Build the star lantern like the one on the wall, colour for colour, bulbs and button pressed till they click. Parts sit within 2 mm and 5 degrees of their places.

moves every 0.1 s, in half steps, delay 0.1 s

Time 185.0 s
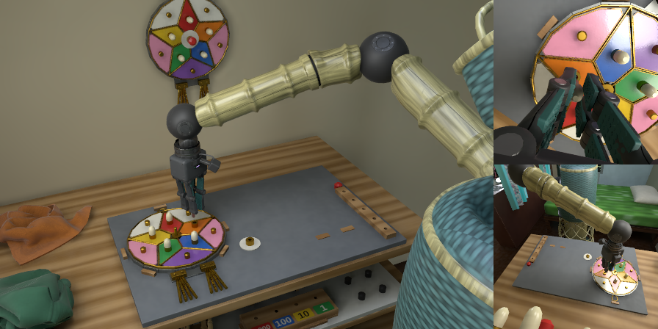C530 R455688534500600500439500421012e571597541

hold
hold
R500506500
R502514500
R502520500
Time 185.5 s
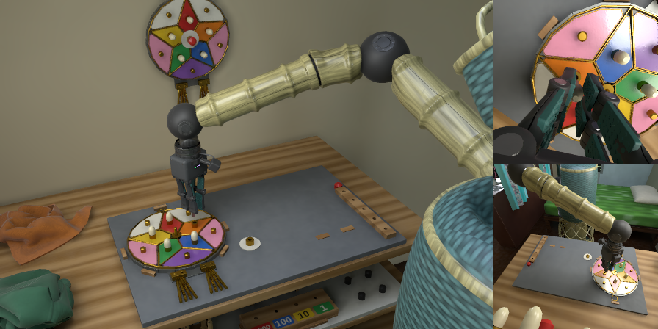C530 R455689534500600500439500421012e571597541

R500520500
R500518500
R500516500e499514506
R500510500
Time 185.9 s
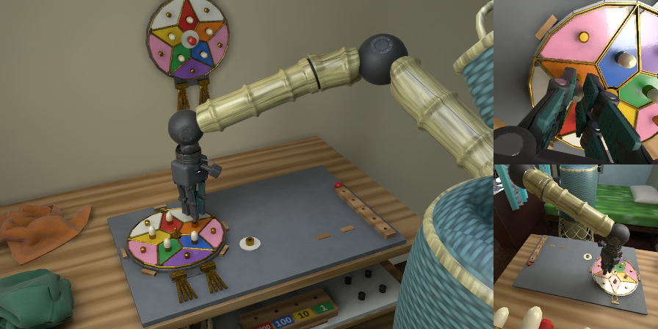C530 R455693535500600500439500421012e570599542

hold
hold
hold
R500506500
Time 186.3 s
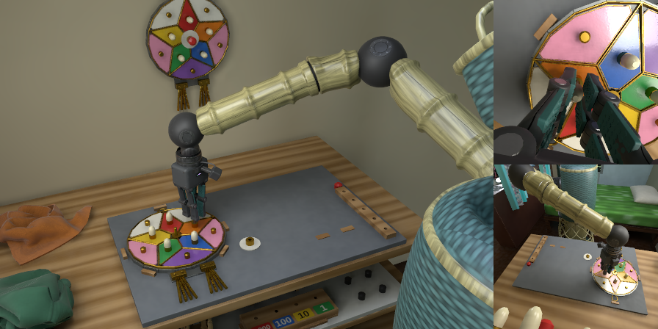C530 R455694535500600500439500421012e570600542

R500514500
R500518498
R500518498
R500514500
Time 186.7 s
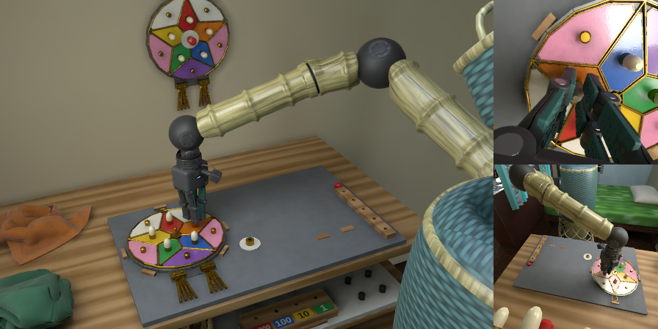C530 R455697535500600500439500421012e570601543

R500512500
hold
hold
R500510500
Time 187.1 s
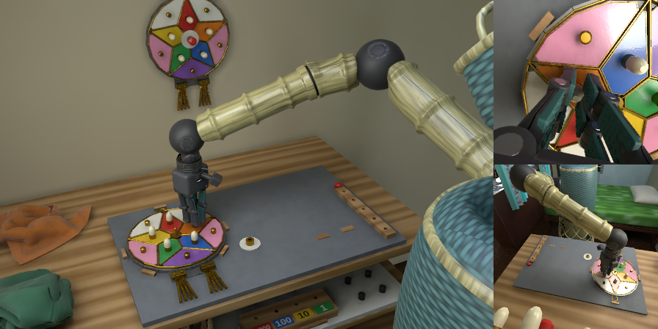C530 R455699535500600500439500421012e569602543

R500514500
R500522500
R500530500
R500534500
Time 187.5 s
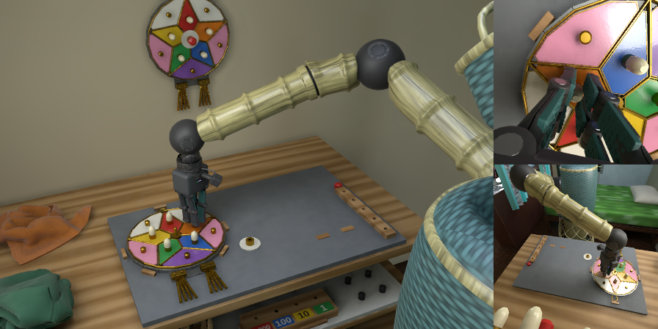C530 R455699535499600501439500421012e569602543

R500536500
hold
R500534502
R500520502e499514506
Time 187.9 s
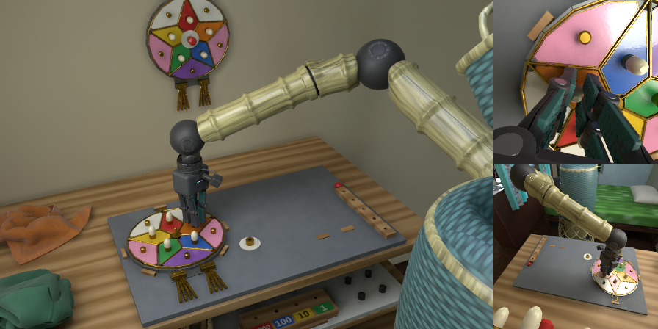C530 R455699534499600501439500421012e569602542

R500506502e501506504
R500502502e500502502
hold
hold
R500500500
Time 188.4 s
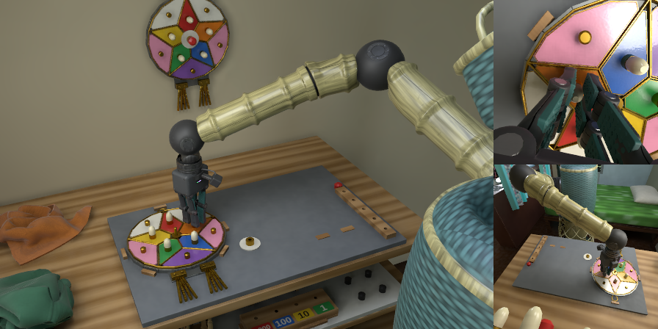C530 R455699535499600500439500421012e570603543

R500496500
hold
hold
R500496502500500500514
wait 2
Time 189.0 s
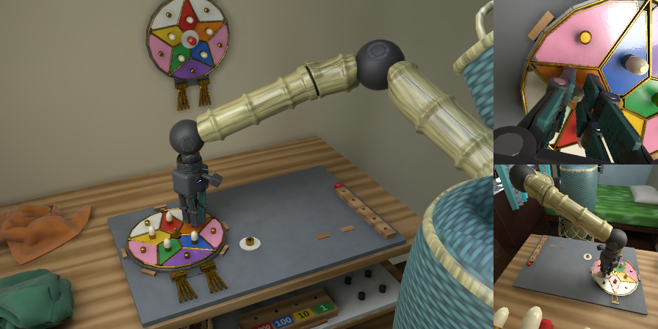C530 R455699535499600500439500421020e570602543

hold
hold
R501500498
hold
hold
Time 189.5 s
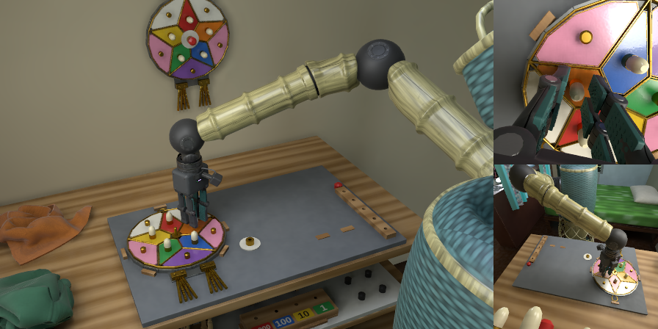C530 R455698535499600500439500421026e570602543

hold
R500484500
R500468500500500500518
R507452496
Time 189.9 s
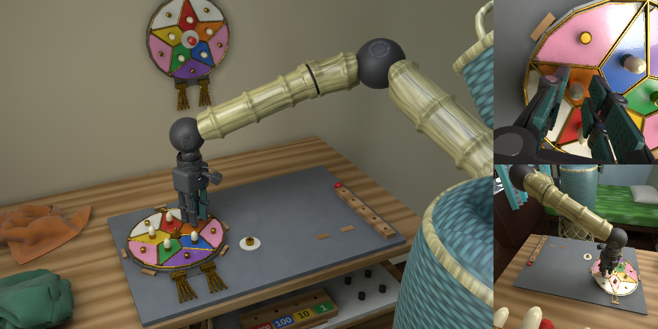C530 R455696535499600500439500421026e570601543

R520448491e525472500
R547460481e545468510
R571474469e560462512
R586488463e567462513
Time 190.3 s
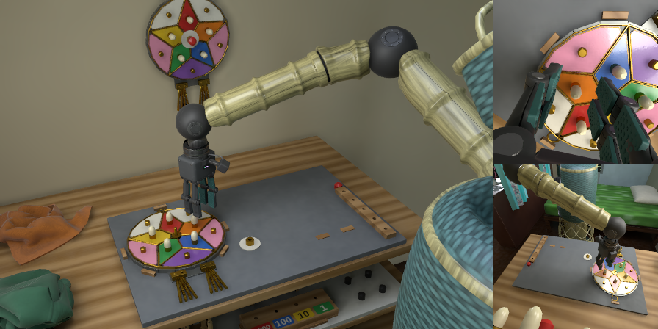C530 R462687532499600501439500421044e576595543

R590496462e569466512
R588504463e567472513
R586512463e560478512
R573522468e545486510
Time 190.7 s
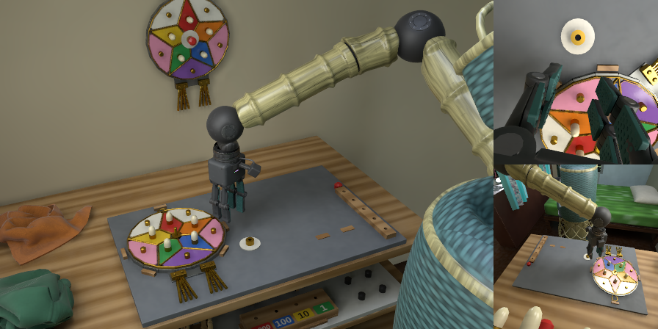C530 R481687524499600501439500421044e591587546

R556532476e531498509
R535538483e512506507
R519534491e499510506
R505520497
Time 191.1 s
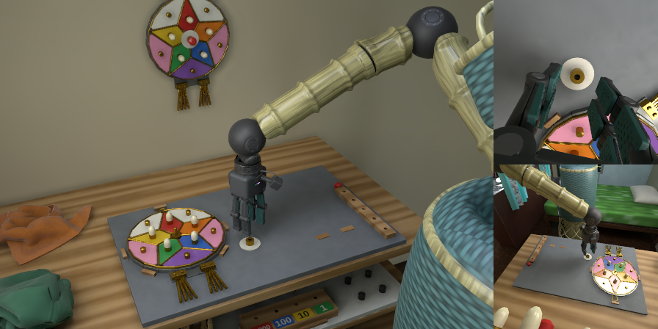C530 R492694520499600500439500421044e598586548

R501508498
hold
R500500500
R500502500
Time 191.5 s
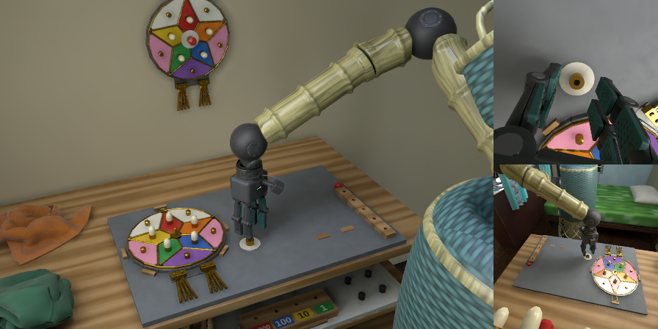C530 R492695519499600500439500421044e598586548

R498510500
R498518499
R498526499
R498530499e489516505
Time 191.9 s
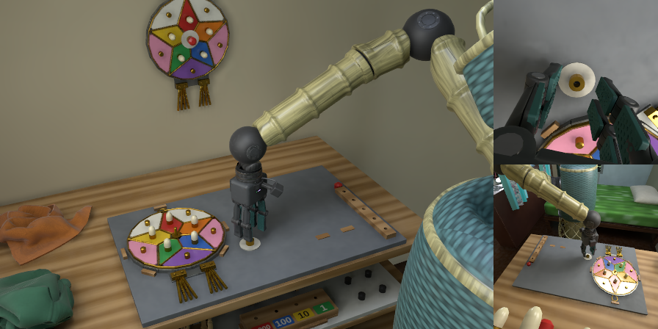C530 R492698519500600500439500421044e597587548

R498528499e491518506
R500524500
R500518500
R500510498
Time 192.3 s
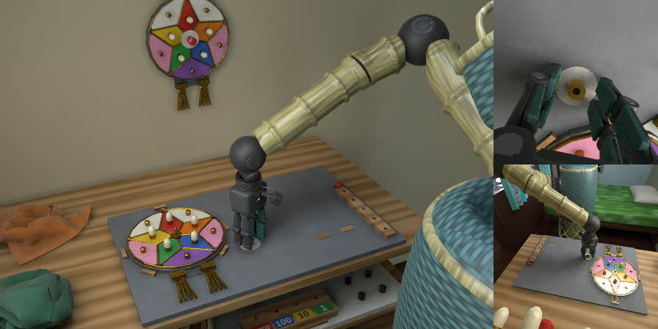C530 R491704519500600500439500421044e595590549

R500506500
hold
hold
R500498498500500500460
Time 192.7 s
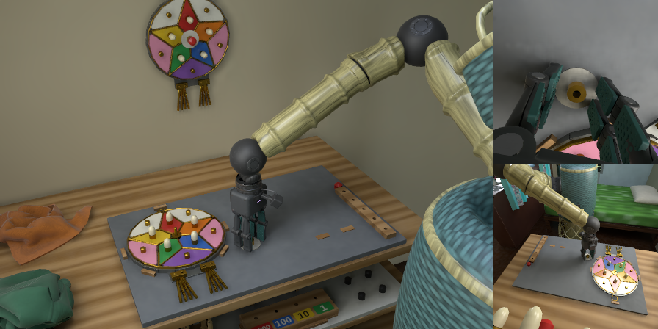C530 R491705519500600500439500421044e594591549

R500498498500500500460
R500500500500500500460
R500500500500500500477
hold
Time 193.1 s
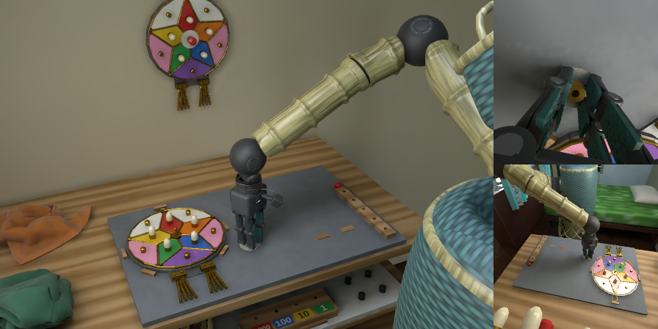C530 R491705519500600500439500421017e594591549

hold
R500482500
R498462500
R488442501e508482492
R474432502e500484490
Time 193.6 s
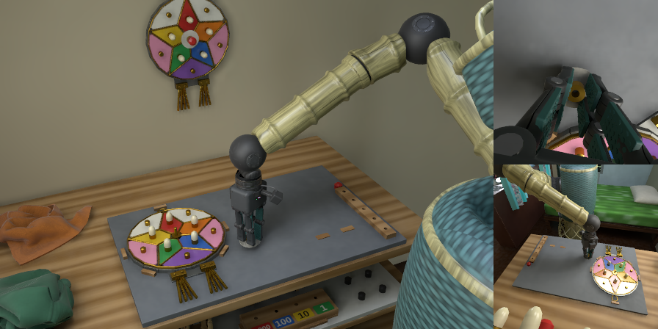C530 R491701519499600500439500421017e595589548

R448434506e478488485
R424442510e452496481
R406462510e431508477
R396480512e420520476
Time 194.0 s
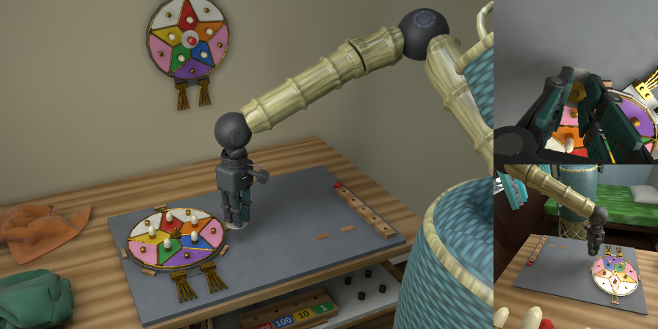C530 R481687521500600500439500421017e591586545

R392494513e413530473
R395500515e413536473
R406508512e422536473
R418512509e430534475
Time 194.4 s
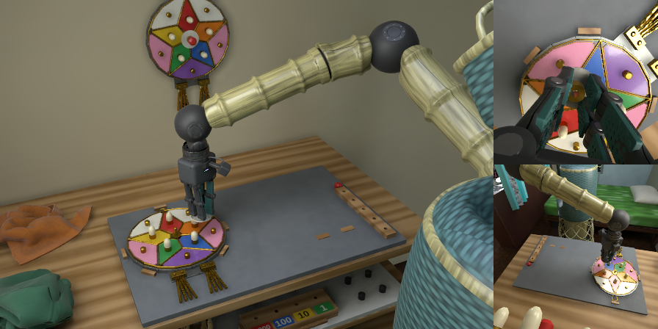C530 R459685523501600500439500421017e573592540

R436516509e446532480
R456520506
R479514505
R494504501
